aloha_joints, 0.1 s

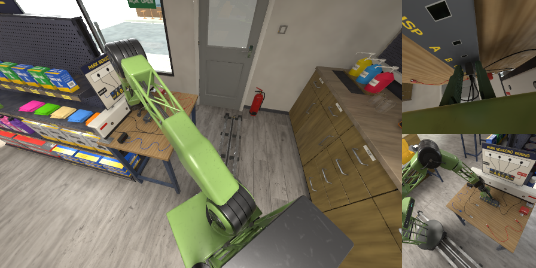R joints -11 58 90 -80 33 127, 1048 57 890, 46 -45 -76, 70 71 0, 27. Torso joints 734. Base. Camera 7 155 1652, 56 -33 -76, -51 -86 0
[-0.188, 1.013, 1.573, -1.402, 0.570, 2.209, 0.26, 0.734, 0.000, 0.000, 0.000]

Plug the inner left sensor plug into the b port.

[-0.193, 1.000, 1.587, -1.401, 0.573, 2.212, 0.26, 0.734, 0.000, 0.000, 0.000]
